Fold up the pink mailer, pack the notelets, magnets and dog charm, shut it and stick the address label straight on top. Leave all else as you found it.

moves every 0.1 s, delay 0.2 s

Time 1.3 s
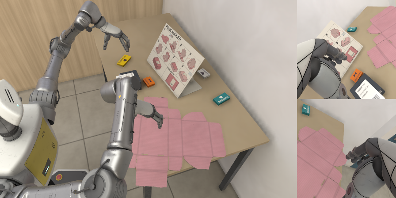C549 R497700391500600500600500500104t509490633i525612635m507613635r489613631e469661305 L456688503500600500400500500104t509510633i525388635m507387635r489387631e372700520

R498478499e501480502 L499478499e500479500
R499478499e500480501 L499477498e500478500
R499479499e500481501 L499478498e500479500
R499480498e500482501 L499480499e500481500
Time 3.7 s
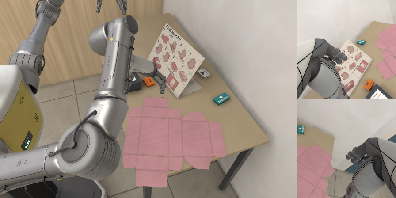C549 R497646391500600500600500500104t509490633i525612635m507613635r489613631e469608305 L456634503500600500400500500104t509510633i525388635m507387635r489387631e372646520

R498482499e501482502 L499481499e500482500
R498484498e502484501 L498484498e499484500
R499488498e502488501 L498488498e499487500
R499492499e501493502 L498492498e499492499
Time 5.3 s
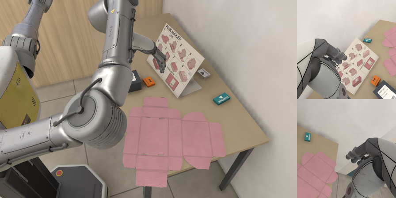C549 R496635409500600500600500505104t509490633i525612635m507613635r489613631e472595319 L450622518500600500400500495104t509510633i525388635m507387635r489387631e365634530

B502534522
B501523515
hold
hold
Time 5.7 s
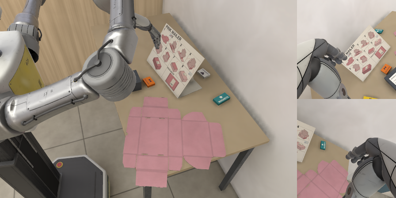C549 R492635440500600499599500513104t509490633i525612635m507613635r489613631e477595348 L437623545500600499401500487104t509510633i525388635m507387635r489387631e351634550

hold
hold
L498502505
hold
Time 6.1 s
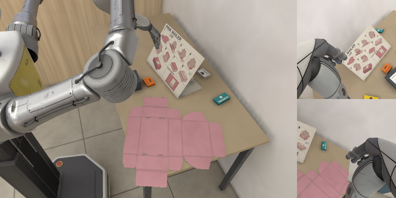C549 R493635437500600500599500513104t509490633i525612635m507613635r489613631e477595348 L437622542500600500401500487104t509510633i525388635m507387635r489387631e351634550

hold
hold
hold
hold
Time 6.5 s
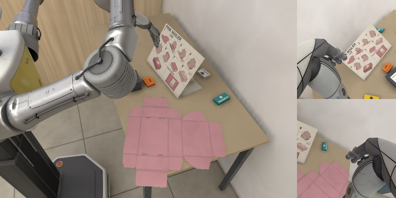C549 R492635440500600499599500514104t509490633i525612635m507613635r489613631e477595349 L437623545500600499401500487104t509510633i525388635m507387635r489387631e350634550

hold
Li499500500m500507500r500502500
Li496500500m499528494r499521500
Li493500500m499554474r499555485
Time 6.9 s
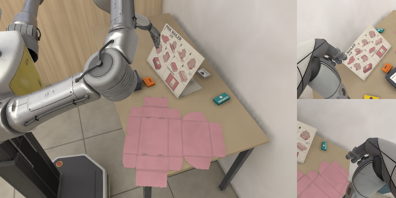C549 R492635439500600500599500513104t509490633i525612635m507613635r489613631e477595349 L437623543500600500401500487104t509510633i525388635m507388635r489387631e351634550

Li493500500m500554451r500562458
Lr501543444
Lm501510474r502514458
Lm501501491r501502482
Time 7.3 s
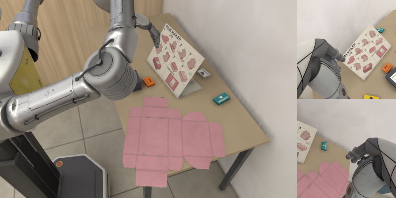C549 R492635439500600500599500513104t509490633i525612635m507613635r489613631e477595349 L437623544500600500401500487075t509510633i518389635m506449597r488451602e350634550

Lm500500495r501500495
Lr500500498
Ri499500500m500495500r500499500
Ri496500500m499469495r499481501
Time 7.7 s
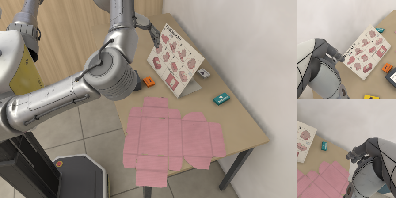C549 R492635439500600500599500513104t509490633i525612635m507613635r489613631e477595349 L437623544500600500401500487074t509510633i517388634m506452581r489457572e351634550

Ri494500500m499443473r499449488
Ri493500499m500446455r500435456
Rm501470454r501455447
Rm501491477r502483460
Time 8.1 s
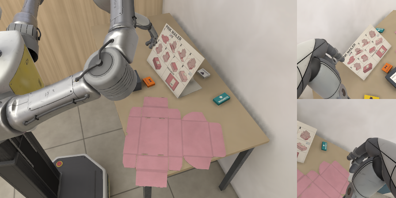C549 R492635439500600500599500513077t509490633i519610635m505556609r488559616e477595349 L437623544500600500401500487074t509510633i517388634m506452580r489457571e351634550

Rm501497492
Rm500499495r501499493
Rr500501495
L499501499
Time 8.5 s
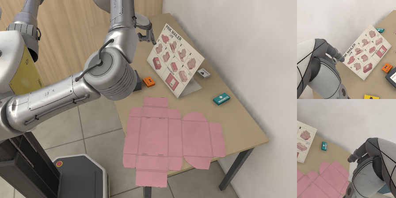C549 R492635439500600500599500513071t509490633i517608636m507547584r490542576e477595349 L437623544500600500401500487074t509510633i517388634m506452580r489457571e351634550

L502507501499501499500
L507517504496502498500
Re500501503 L512529507494503497500e501525501
L517540508493504496500e504535500
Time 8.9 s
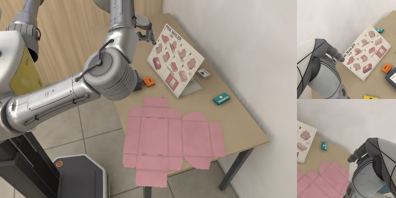C549 R492635439500600500599500513071t509490633i516608636m507547580r489543572e477595349 L438625544501600498401501488074t509510633i517388634m506452580r489457571e350635550

L523551506492505495500e504543498
L529562501491507494500e508548496
L535571493490508493500e511556492
L541576484490507492500e516560488
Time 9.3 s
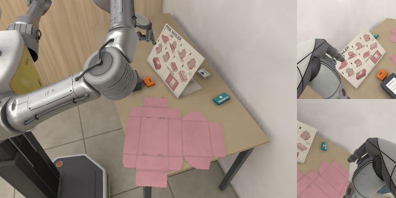C549 R492635439500600500599500513071t509490633i516608636m507547580r489543572e477595349 L448645547506599486400505494074t509510633i517388634m506452580r489457571e351649549

L545580477492506493500e524562483
L548582471e533562479
L552579463500502499500e541558475
L554572451503503500500e547553471
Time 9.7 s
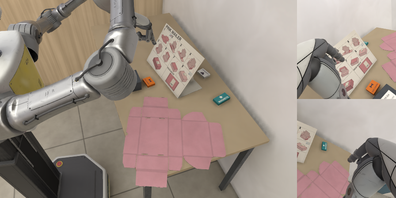C549 R492635439500600500599500513071t509490633i516608636m507547580r489543572e477595349 L467679540512595472401513503074t509510633i517388634m506452580r489457571e358674545

L555562438505505500500e551547467
L554552426507507498500e553541463
L550539418508509496500e551534461
L545527414509510495500
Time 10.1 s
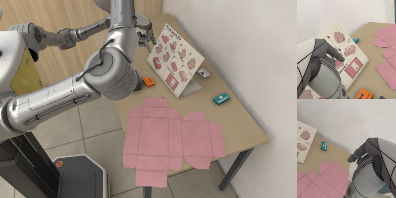C549 R492635439500600500599500513071t509490633i516608636m507547580r489543572e477595349 L490710517509596475401512510074t509510633i516388634m506452580r489457571e377697533

L538517416509510494500
L530509422508510493500
L522503432507509493500
L515499445505507494500
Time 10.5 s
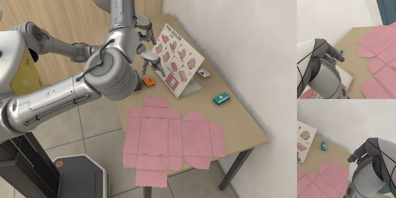C549 R492635439500600500599500513071t509490633i516608636m507547580r489543572e477595349 L511721478513598487406517529074t509510633i516388634m506452580r489457571e402710513

L509498460503505495500
L504498477502503497500
L501499491
hold
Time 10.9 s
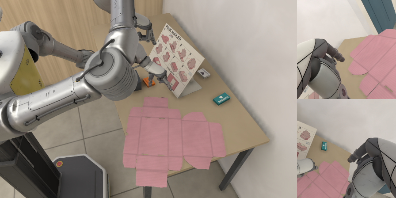C549 R492635439500600500599500513071t509490633i516608636m507547580r489543572e477595349 L516721461519598492410520538074t509510633i516388634m506452580r489457571e409712506

hold
hold
hold
hold
L498498499
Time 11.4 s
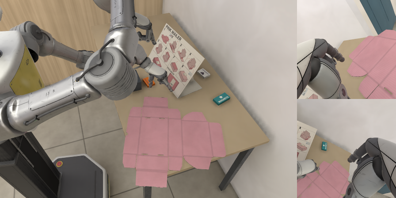C549 R492635439500600500599500513071t509490633i516608636m507547580r489543572e477595349 L516721460519598492410521538074t509510633i516388634m506452580r489457571e410712505

L498497498
L498498498
hold
L499499499
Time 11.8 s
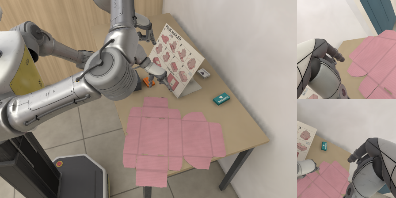C549 R492635439500600500599500513071t509490633i516608636m507547580r489543572e477595349 L516721460519598492410521538074t509510633i516388634m506452580r489457571e410712505

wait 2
R497500500502500501500
R495502503505500503500
R492504507509501506500e504508495
R489505510514501510500e504509492
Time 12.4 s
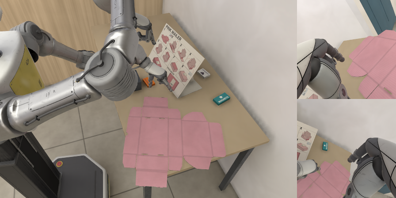C549 R491635440498600503599502513071t509490633i516608636m507547580r489543572e477596349 L516721460519598492410521538074t509510633i516388634m506452580r489457571e410712505

R485505513518502513500e506513488
R482503515521504516500e508519486
R479499517525505521500e508521484
R476494518528507526500e508523481
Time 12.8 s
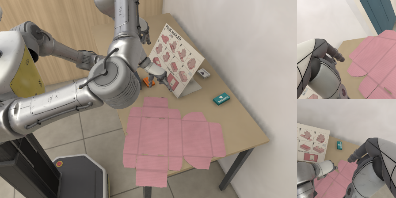C549 R486637446483596524598514512071t509490633i516608636m507547580r489543572e479599346 L516721460519598492410521538074t509510633i516388634m506452580r489457571e410712505

R474486518530509530500e508526479
R473478516532511535500e507528477
R476469512533513541500e507534475
R480460506533514547500e506537475
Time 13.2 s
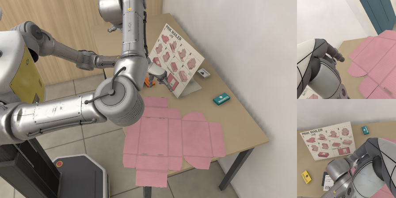C549 R474632456456565562587547514071t509490633i516608636m507547580r489543572e482608339 L516721460519598492410521538074t509510633i516388634m506452580r489457571e410712505

R487452500533514553500e504537474
R496447493532513559500e502539477
R507446485531513564500e501545478
R519450478529511568500e499546479
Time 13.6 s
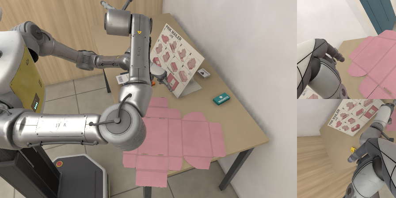C549 R468608460456480587532588536071t509490633i516608636m507547580r489543572e484623325 L516721460519598492410521538074t509510633i516388634m506452580r489457571e410712505

R531458470528509571500
R543471465527508573500
R553486460527507575500
R559503456527506575500
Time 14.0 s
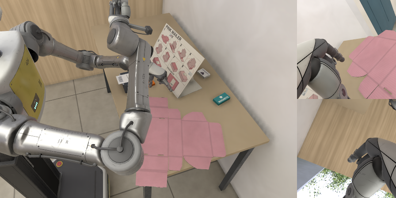C549 R480589450512433574464566566071t509490633i516608636m507547580r489543572e483635318 L516721460519598492410521538074t509510633i516388634m506452580r489457571e410712505

R561520454527507573500
R558534453526508570500
R551546453525510566500e487538487
R542555454523513561500e487531486
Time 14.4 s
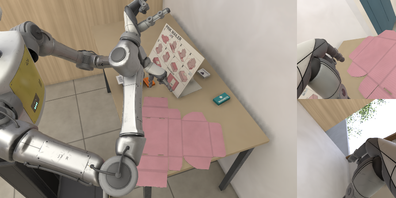C549 R509594430582466547445477580071t509490633i516608636m507547580r489543572e480652310 L516721460519598492410521538074t509510633i516388634m506452580r489457571e410712505

R532560455520515556500e487525485
R520562456516516551500e488518487
R509562458512517547500e489515486
R500559460509517543500e490511488
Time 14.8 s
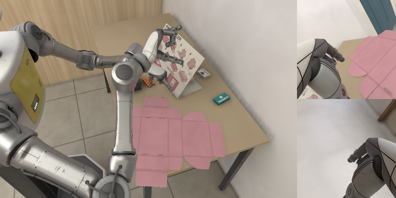C549 R527621410589535530505427568071t509490633i516608636m507547580r489543572e474665303 L516721460519598492410521538074t509510633i516388634m506452580r489457571e410712505

R493555463506517538500e490510487
R487551465503517533500e491507489
R482545468501516529500e493505490
R480539471499514525500
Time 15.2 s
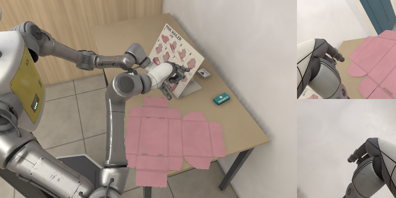C549 R526648392560578520562440550071t509490633i516608636m507547580r489543572e468671296 L516721460519598492410521538074t509510633i516388634m506452580r489457571e410712505

R481532475498512521500
R482525479498510518500
R484519482497508514500
R487513486497506510500
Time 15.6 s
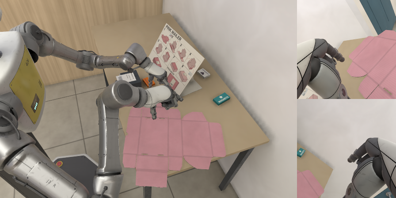C549 R517665380532594511587466535071t509490633i516608636m507547580r489543572e465673292 L516721460519598492410521538074t509510633i516388634m506452580r489457571e410712505

R491509491498504506500
R495504496499502503500
hold
hold
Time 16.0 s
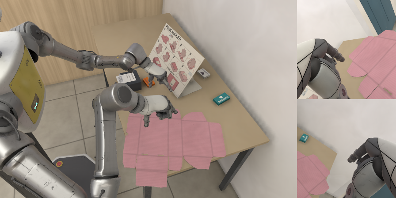C549 R512671375521598507593478529071t509490633i516608636m507547580r489543572e463674290 L516721460519598492410521538074t509510633i516388634m506452580r489457571e410712505

hold
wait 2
R497499500
hold
hold
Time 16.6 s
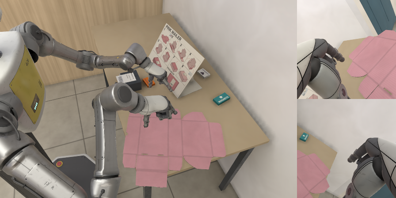C549 R512671375520598506593479529071t509490633i516608636m507547580r489543572e463674290 L516721460519598492410521538074t509510633i516388634m506452580r489457571e410712505

hold
R500513506499494501500 L489505497499491502500t501495501i500508502
R501528512498487502500 L479512493499481504500t501492501i500511502
R501541516498482502500 L470518489498472506500t502490501i500513501
R501549519497479503500 L465520488497466508500t502490500i500511499
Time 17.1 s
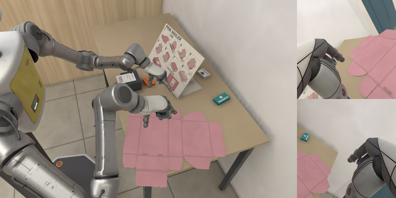C549 R512674376519598506593480532071t509490633i516608636m507547580r489543572e463675290 L515722459518598492408520533071t509509633i516390635m506452580r489457571e409714503

R501553520497477503500 L463522487498464509500t502491499i500509496
R502553522497476503500 L463524488498464509500t502491496i500509493
R502553522498476503500 L462524488498463509500t502491494i500509491e486516457
R502553522498476502500 L462523488498463509500t502491491i499504495e493507477
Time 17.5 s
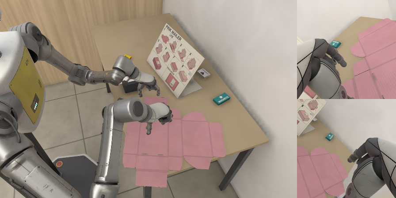C549 R512694384513599506579486559071t509490633i516608636m507547580r489543572e458683289 L500731455511599495401510487050t511495634i517407634m506452580r489457571e400726486

R502553522497477502500 L463523489498464509500t502494494i500504495e496504482
R502553523497477503500 L463524491498464509500t501496495i500504497e493507469
R502553523498477503500 L466524491498467509500e489508461
R502552522498477503500 L470526491498472508500t501498498
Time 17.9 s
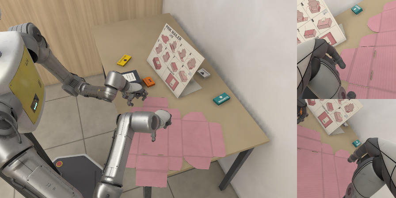C549 R513718393506600504554493584071t509490633i516608636m507547580r489543572e458687293 L484741450501600493422497437034t514484625i516415626m506452580r489457571e394731473

R502550520498479502500 L481529494499483505500t500498500
R501546517498483501500 L492532498500493502500t500496502i501506498m501501499r500500499
R500540511498490501500 L497529501t500501500i500499500m501500500r500500501
R499534504 L498522501t500500499i500498501r500500501
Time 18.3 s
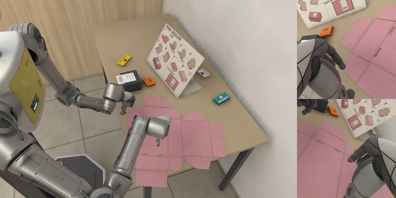C549 R514741402500600501523499597071t509490633i516608636m507547580r489543572e463688303 L472753446495599489453488412030t514482623i516419623m506452580r489457571e387734459

R498528500 L499511500
R499521500501500499500
R500511500
hold
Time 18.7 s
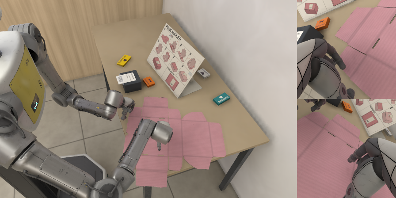C549 R515758405499600499514501599071t509490633i516608636m507547580r489543572e462693311 L472762446494599489455488412029t515481622i517418624m507453580r489457572e384735458

hold
hold
hold
L499500500
L499500501
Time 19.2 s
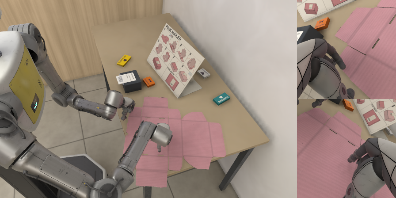C549 R515760405500600500514500599071t509490633i516608636m507547580r489543572e462694311 L472762446495599489455488412029t515481622i517418624m507453580r489457572e384735458

hold
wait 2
Li505507503
Li505510501
Li505515495
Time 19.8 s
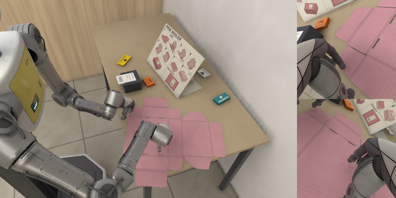C549 R515760405500600500514500599071t509490633i516608636m507547580r489543572e462694311 L472763446495599489455488412029t515481622i517418624m507453580r489457572e384735458

Li503515494
Li502514493
Li500513492
Li499512491
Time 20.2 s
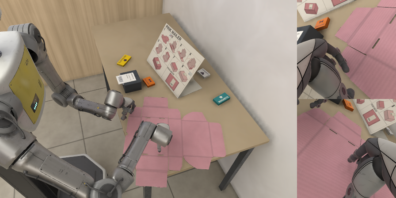C549 R515760405500600500514500599071t509490633i516608636m507547580r489543572e462694311 L472763446494599489455488412021t515481622i523434621m507453580r489457572e384735458

Li498511491
Li498510490
Li498509490
Li499509489
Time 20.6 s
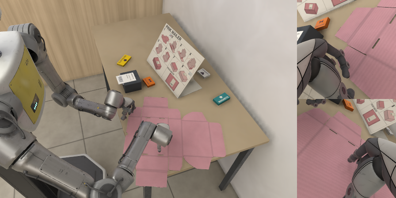C549 R515760405500600500514500599071t509490633i516608636m507547580r489543572e462694311 L472763446494599489455488412013t515481622i523450611m507453580r489457572e384735458

Li499508489
R498500500 Li500507488
R498504500 L499503500i500504490
R498509500 L498506500i500502492
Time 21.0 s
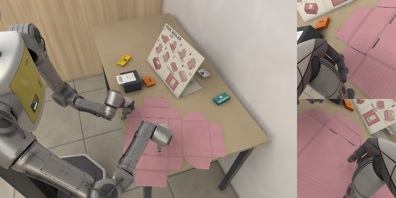C549 R515760405500600500514500599071t509490633i516608636m507547580r489543572e462694311 L472763446494599489455488412007t515481622i521462597m507453580r489457572e384735458

R498512500 L498507501i500499494
R498512500 L498507501i500499495
R499512500 L499507500i500498496
R499511500 L499506500i500498496
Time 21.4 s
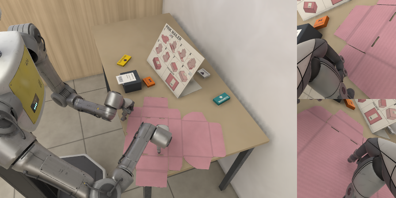C549 R514764405500600500514500599071t509490633i516608636m507547580r489543572e461695312 L472765446494599489455488412005t515480622i521466585m507453580r489457572e383735458

R498506500 Li500498496
L499501500i500498496
R499502500i500506498 L499500500i501497496
Ri500506498 Li501497496
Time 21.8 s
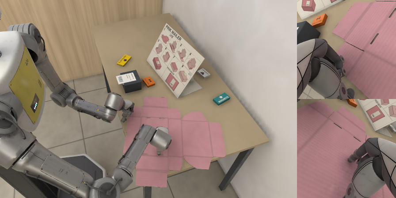C549 R514768405500600500514500599071t509490633i516608636m507547580r489543572e460697313 L472767446494599489455488412006t515480622i521463579m507453580r489457572e382735459

Ri500507498 Li501497496
R499504501 Li500497497
R499507501i500505498 Li500497497
R498509500 Li500497497
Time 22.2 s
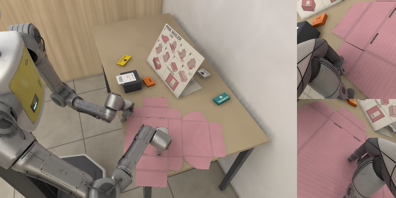C549 R514768405500600500514500599073t509490633i516611635m507547580r489543572e460697313 L471768446495599489454488412008t515480622i522460574m507453580r489457572e382735458

R498511499t500502501 Li501497497
R499513499t500503501i501501500
R499515499 Li500499499
Rt501504501
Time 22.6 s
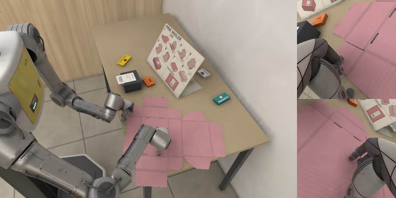C549 R514768405501600501514499599076t508488632i516614633m507547580r489543572e460697314 L471767446495599489454488412010t515480622i522455569m507453580r489457572e382735459

Rt501505502
Rt501506502i502500500
Rt501507502
Rt501508502 L500501501
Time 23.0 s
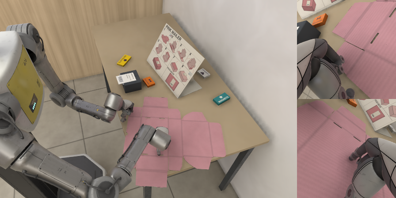C549 R514769405501600501514499599077t508486632i516614634m507547580r489543572e460697314 L471768446495599489454488412011t515480622i522455569m507453580r489457572e382735458

R498516498t501509503 L501508502500500496500e492501507
R498517498i501499501 L501515503499500491500e484502511
Rt501510503i501498501 L503512503
Rt501511503 L506504502
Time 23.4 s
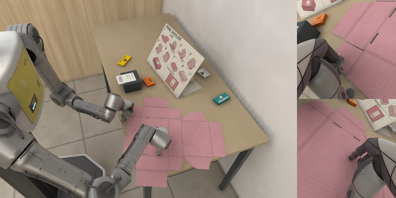C549 R515768405501600501515499599078t508486632i517614633m507547580r489543572e460697315 L471769446497599489454489412011t515480622i522455569m507453580r489457572e381735460

L508502501
Rt501512504i501497501 L508502501
hold
Rt502513504i501496501
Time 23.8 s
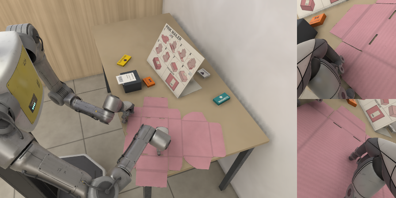C549 R514769405501600501515499599077t508487632i516614634m507547580r489543572e460698315 L474771447502599488454491412011t514481622i522455569m507453580r489457572e380735461

hold
Rt502513504i502495502
Rt502514504i502493502 L503502501501500499500
Ri502491503 L504499501500500494500
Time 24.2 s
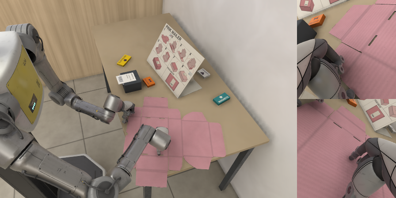C549 R514769405501600501514499599077t508487632i516614633m507547580r489543572e460698315 L474771447502599488453491412012t514482622i522455569m507453580r489457572e380735461

Rt502514504i502490503 L504496502500499490500e490500513
Rt502515504i501488503 L504495502500499486500e490498524
Ri502487503 L504494501499499484500e488497527
Rt502516504i502485504 L503493501499499484500e485498520
